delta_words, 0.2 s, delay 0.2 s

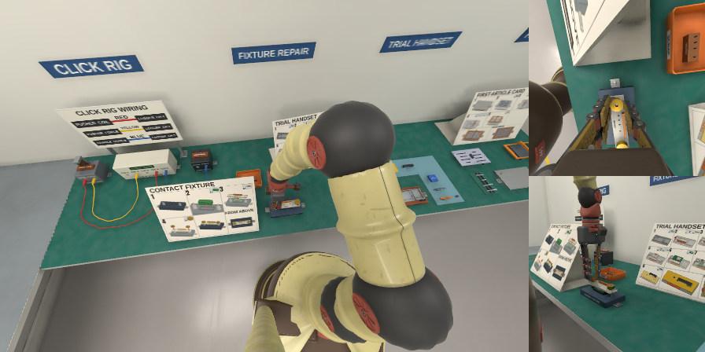R 54 861 349, 0 100 -1, -7 1 100, 25. Base. Camera 939, 0 87 50, 100 0 0

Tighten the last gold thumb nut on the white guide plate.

R down 1 cw 43 close 7 B500500500
